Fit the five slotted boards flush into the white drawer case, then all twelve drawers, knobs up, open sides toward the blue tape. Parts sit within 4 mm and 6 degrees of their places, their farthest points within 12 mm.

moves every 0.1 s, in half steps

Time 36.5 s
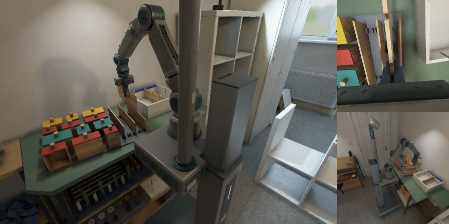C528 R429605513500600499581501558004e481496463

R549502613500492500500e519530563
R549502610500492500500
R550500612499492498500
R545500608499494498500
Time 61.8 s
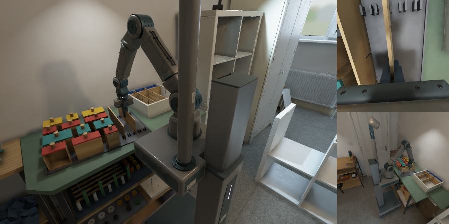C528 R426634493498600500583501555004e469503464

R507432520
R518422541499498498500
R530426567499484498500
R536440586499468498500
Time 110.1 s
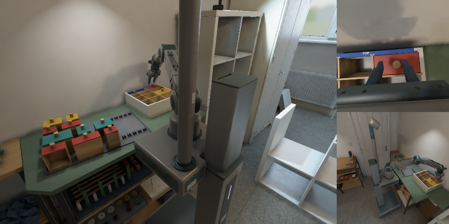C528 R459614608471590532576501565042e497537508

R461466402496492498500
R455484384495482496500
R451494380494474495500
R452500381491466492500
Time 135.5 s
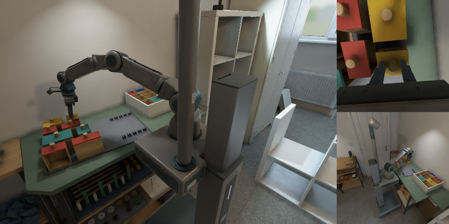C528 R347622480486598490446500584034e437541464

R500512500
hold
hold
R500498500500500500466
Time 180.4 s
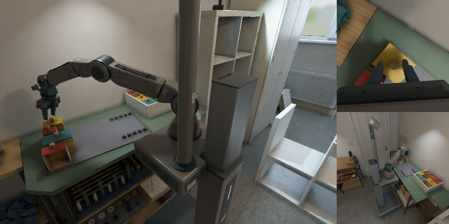C528 R325617466465594506521501598042e427543440

R500536500
R500522500
hold
R503502500
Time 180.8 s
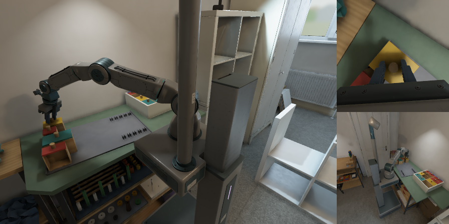C528 R325624466465594506521501598034e427546440

hold
R500500500500500500466
hold
hold
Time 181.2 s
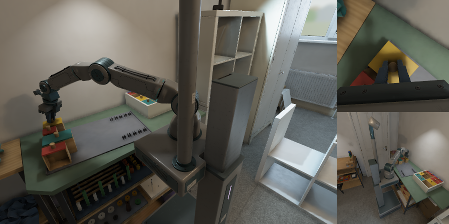C528 R325624466465594506521501598019e427546440

hold
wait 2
R500484500
R500466500
R501440502
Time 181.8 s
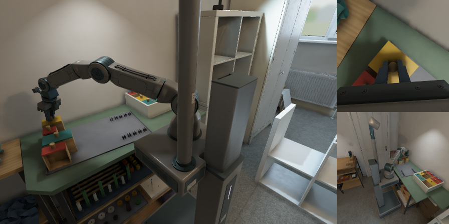C528 R325619466465594506521501598019e427544440

R509424506e512462493
R529412523
R554414540
R577424558
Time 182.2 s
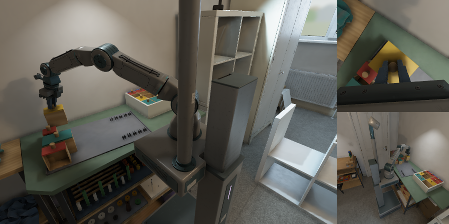C528 R333601472465593506520501598019e433531440

R591440567
R599458571
R603468573499498498500
R606480573499496498500
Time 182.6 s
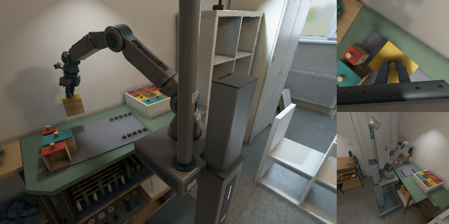C528 R354593487465593506519501598019e447513446

R604488575
R604494575500496500500
R607494575
R607494575500496500500e557470527
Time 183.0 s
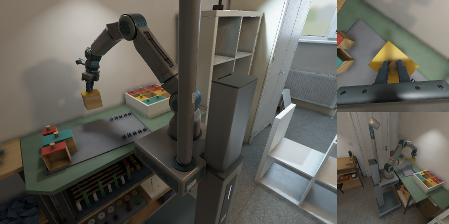C528 R373592502465593505517501599019e462504454

R606494573499496498500
R603492573499496498500
R606492573500496500500
R607490575500496500500
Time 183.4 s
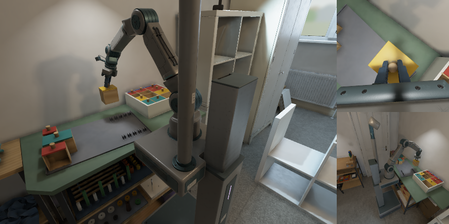C528 R399590520464593504513501599019e474499460

R606490573
R604490575502496499500
R606490573
R605490572500496500500
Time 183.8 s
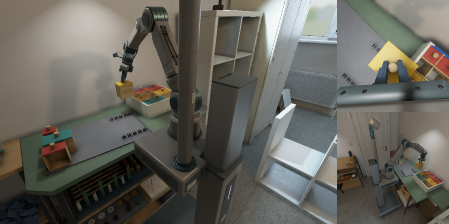C528 R421588536465593503510500599019e484497467

R603492573500496500500
R604496575
R606498573500498500500
R604504570500498500500e530518537
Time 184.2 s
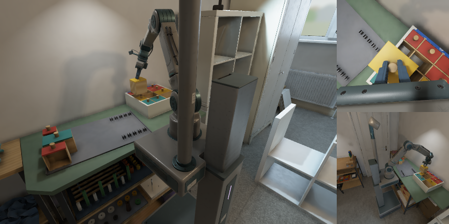C528 R443587552464593502508500600019e493499474

R597514568
R577528555
R560536541
R535534524
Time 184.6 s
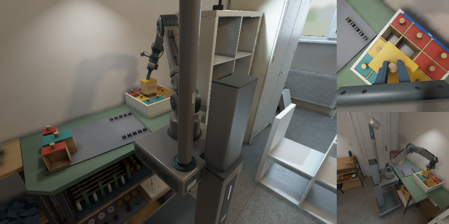C528 R459593563464593502508501600019e498504483

R514526509
R504514502
hold
hold
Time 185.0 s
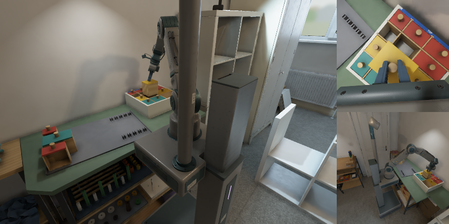C528 R460596564464593503508500600019e499506485

R500498500500498500500
hold
hold
R500508500
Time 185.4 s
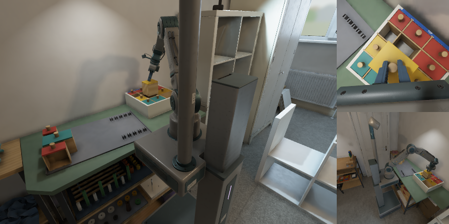C528 R460596564464593502507500600019e499506485

R499516498
R500522500
R500522500
R500526500
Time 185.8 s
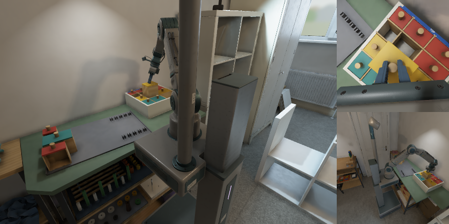C528 R460601564464593502507500600019e499507486

R500530500
R500536500
R500542500
R502548499
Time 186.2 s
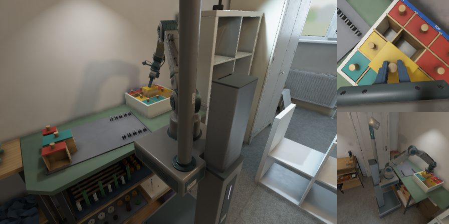C528 R459609564464593502507500600019e499510489

R500554500
R500554500
R502552499
R502540499
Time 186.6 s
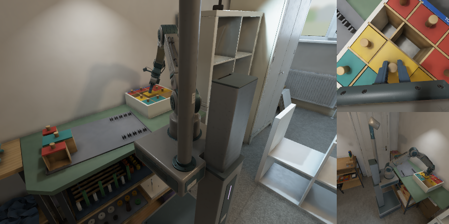C528 R460621564464593502507500600019e499515493

R500528500
R499516498
R500510500
R500504500
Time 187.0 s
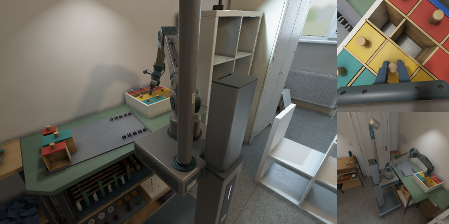C528 R459624564464593502507500600019e499517495

hold
hold
R500502500500500500523
R500500500
hold
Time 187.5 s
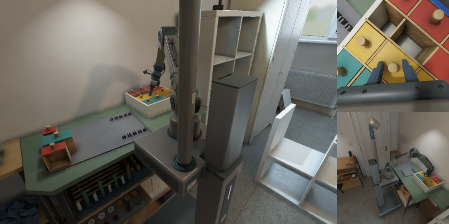C528 R459624564464593502507500600042e499517495

hold
hold
hold
R500482500
R499464498
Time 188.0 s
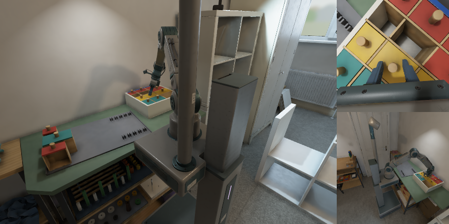C528 R459623564464593502507500600042e499516495

R489446488
R475440473
R455450449499502498500e474456452
R441468427499504498500e466454443
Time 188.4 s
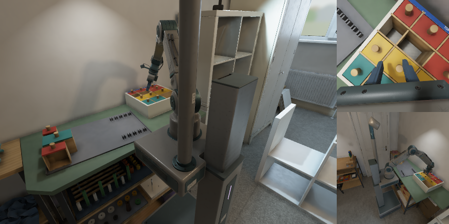C528 R455612558464593502508501600042e496508487

R428486412500508497500
R424496407499514496500
R421498406497518492500
R421498406498522491500
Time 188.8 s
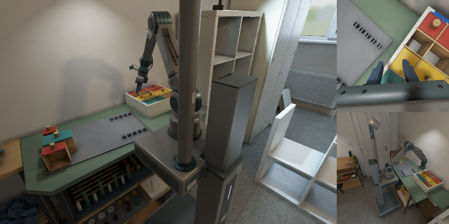C528 R441610541467594504515501599042e488500474

R423500405498524491500
R425500404497524490500
R424500407496524491500
R421500406496526491500
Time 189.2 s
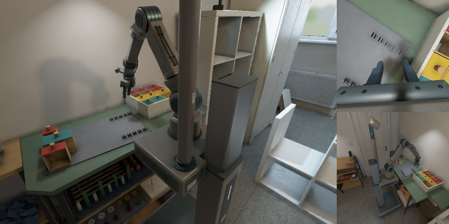C528 R423610518476597508534501594042e476497459

R423498405496526491500
R422498404496526491500
R422500404496526491500
R422500404494526492500
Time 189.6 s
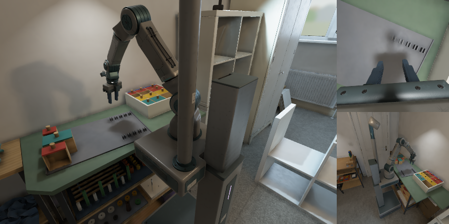C528 R406610497485598509552500586042e465498445

R423500402494526492500
R422500404492524493500e451524440
R422502404492524493500
R421500402492526493500
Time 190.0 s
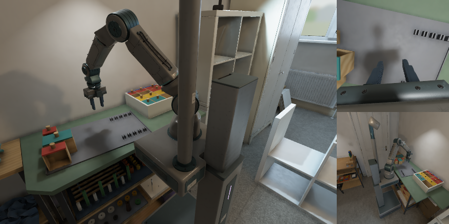C528 R390610476492600506567501575042e455503432

R423500402492526493500
R423500402494524495500
R422500401492522496500
R421500399493518498500
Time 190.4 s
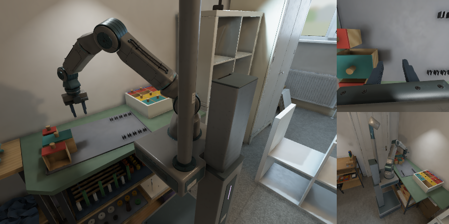C528 R374610454498600502579500561042e446510422

R422502404496514498500
R425502408496508498500
R439510423497504500500
R455520442
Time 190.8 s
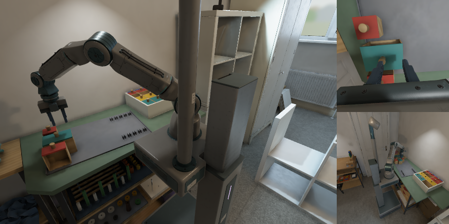C528 R358611435500600499584500555042e438521415

R471524464
R484520482
R495512496
R500504500
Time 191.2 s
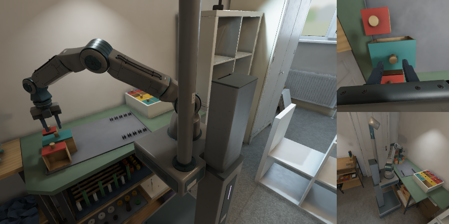C528 R354615430500600499584501555042e435526413

hold
hold
R501510502
R501524502
R500538500e490518493
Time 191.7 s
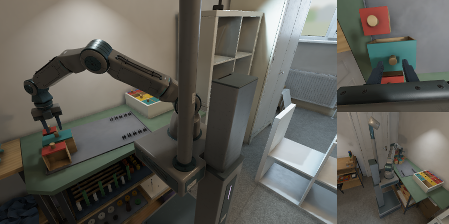C528 R355618430500600499584501555042e434526413

R500542500500500500491
R500534500
R501522502
R501510502
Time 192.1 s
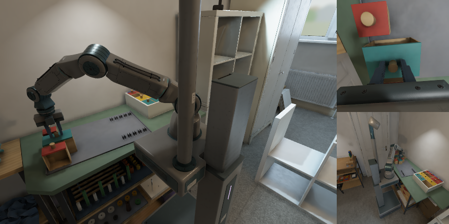C528 R354625430500600499584501555033e432530413

hold
hold
R500500500500500500466
hold
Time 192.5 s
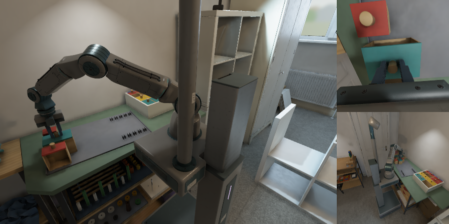C528 R354625430500600499584501555020e432530413

hold
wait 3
R500484500
R500464500
R503438500
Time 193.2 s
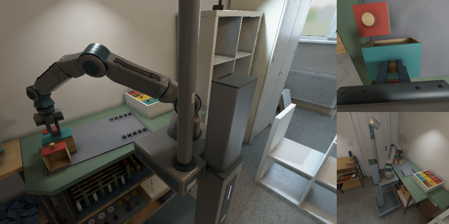C528 R354622430500600499584501555019e433529413

R508420507
R527412527
R551414549
R573426568
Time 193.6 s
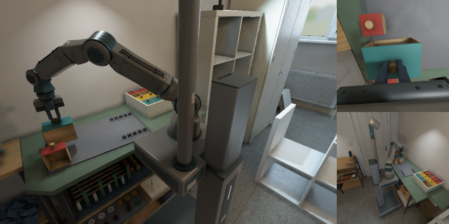C528 R360605435500600499584501555019e440517415

R585440579
R592456584
R594468587500498500500e557446527
R597480588e553456528
